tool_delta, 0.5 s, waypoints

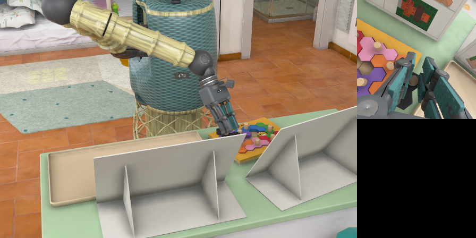R 154 743 1324, 39 80 -46, -75 -1 -66, 15. Camera 853, -1 47 88, 100 2 0

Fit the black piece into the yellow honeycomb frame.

R503442502542501445499
